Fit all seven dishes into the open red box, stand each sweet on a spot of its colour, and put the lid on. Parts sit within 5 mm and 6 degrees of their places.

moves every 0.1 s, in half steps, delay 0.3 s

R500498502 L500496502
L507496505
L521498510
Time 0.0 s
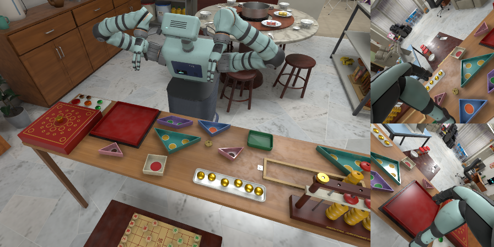C544 R448617474500600500469500405081t513490603i518589604m503590605e391596525 L529605431500600500531500595080t513510603i518411604m503410605e599602459

R502496502 L544496517
L567496525
L582496532
L586496532
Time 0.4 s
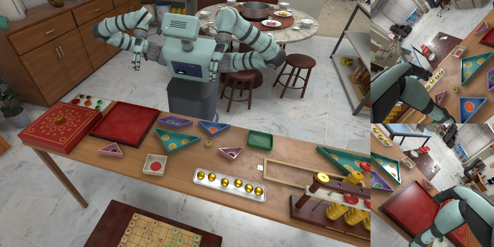C544 R448617474500600500469500405081t513490603i518589604m503590605e391596525 L532606432500600500531500595080t513510603i518411604m503410605e601602460

L569496526
L544498517
L523498510
hold
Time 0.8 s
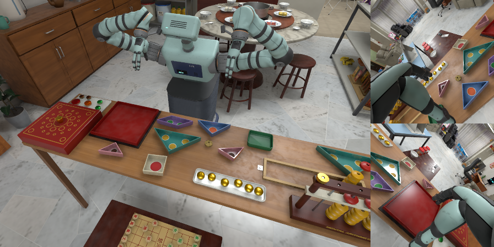C544 R449617474500600500469500405081t513490603i518589604m503590605e391596525 L548605438499600500531501595080t513510603i518411604m503410605e614606471

hold
hold
hold
L499496504
L499492506
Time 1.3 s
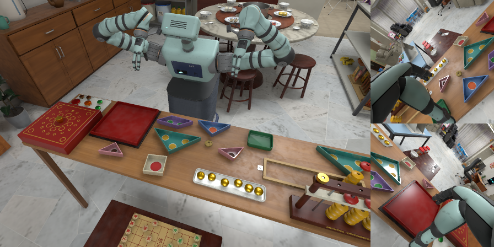C544 R448617474500600500469500405081t513490603i518589604m503590605e391596525 L554606440500600500531500595080t513510603i518411604m503410605e618608475

hold
hold
hold
R500498502 L500498502
R500500502
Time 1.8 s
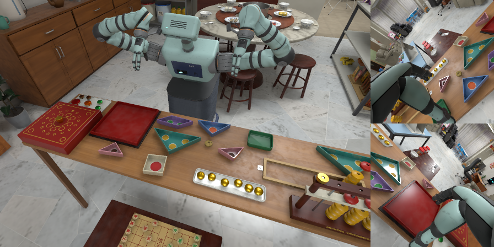C544 R448617474500600500469500405081t513490603i518589604m503590605e391596525 L554605440500600500531500595080t513510603i518411604m503410605e618608475

Re498496502 L500498502e505492507
Re497490504 Le510482514
Re497486506 Le513476518
R500500502e497486506 Le513474520
Re497482508 L500500502e514470525
Re496478510 Le514464527
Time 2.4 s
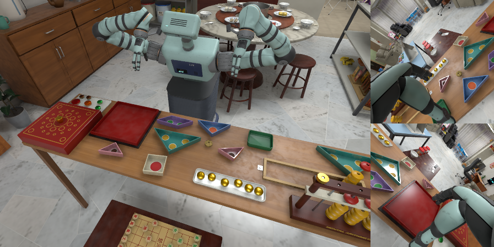C544 R448617474500600500469500405081t513490603i518589604m503590605e390595525 L554605440500600500531500595080t513510603i518411604m503410605e619606477

R500500502e496476512 Le514458527
Re498474512 Le514454527
Re498472510 Le512452526
Re498472510 Le510452524
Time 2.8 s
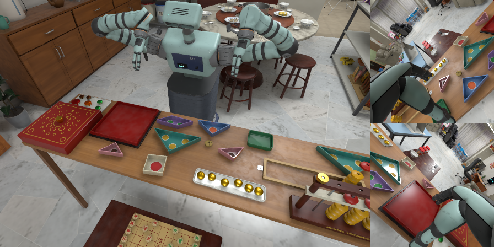C544 R448617474500600500469500405081t513490603i518589604m503590605e390590528 L554605440500600500531500595080t513510603i518411604m503410605e622599483

Re500472510 Le509452522
Re501474508 Le507454517
Re501476508 Le506454513
Re501474508 Le504452513
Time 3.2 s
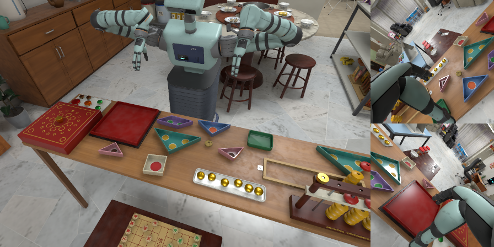C544 R449617474500600500469500405081t513490603i518589604m503590605e390583530 L554605441500600500531500595080t513510603i518411604m503410605e626589489

R499498504e503472509 Le504452511
R499496504e503472507 L500496502e503454509
Re503476505 L500496502e501458506
Re504482503 Le500466502
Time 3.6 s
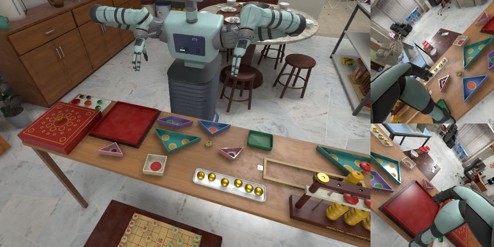C544 R449617474500600501469501405081t513490603i518589604m503590605e390577533 L554605440500600500531500595080t513510603i518411604m503410605e627578494

Re502486502 L500496502e500472500
R500496502 Le500476502
Re502488502 L499494504e498482500
Le498490498
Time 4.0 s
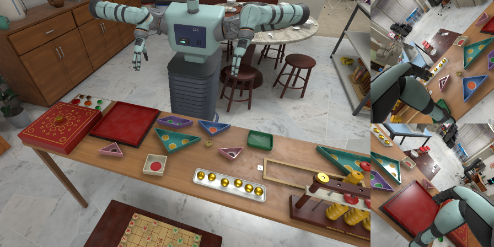C544 R449617474500600501469501405081t513490603i518589604m503590605e391571534 L554605440500600500531500595080t513510603i518411604m503410605e628569496

R500492502
hold
hold
hold
